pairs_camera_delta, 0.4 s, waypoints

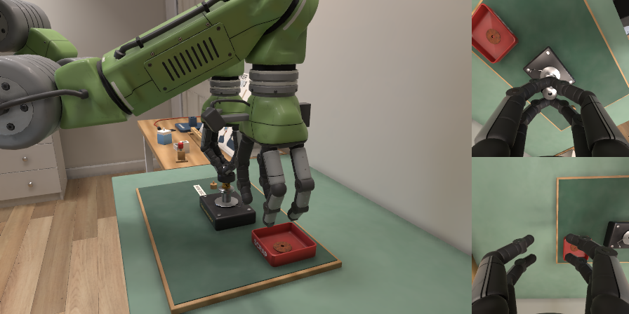R 46 63 459, 0 95 31, -38 -29 88, 50, tips 18 -33 146, 18 33 146, -18 33 147, -18 -33 146. L -21 18 700, 0 95 32, -95 -10 30, 0, tips 19 4 146, 18 -5 147, -18 -5 146, -18 4 146. Base. Camera 369, 0 -95 -32

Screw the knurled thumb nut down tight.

R: position x=+0 y=+0 z=+0 grip=-1 thumb thumb_x=+0 thumb_y=+1 thumb_z=+0 index index_x=+0 index_y=-1 index_z=+0 middle middle_x=+0 middle_y=+0 middle_z=+0 ring ring_x=+0 ring_y=+0 ring_z=+0 | L: position x=+0 y=+0 z=+1 rotation rx=-0.1 ry=+46.9 rz=+15.8 thumb thumb_x=+0 thumb_y=-27 thumb_z=-17 index index_x=+0 index_y=+39 index_z=-29 middle middle_x=+0 middle_y=+38 middle_z=-28 ring ring_x=+0 ring_y=-39 ring_z=-29 | base forward=+0 left=+0 turn_left=+0.0
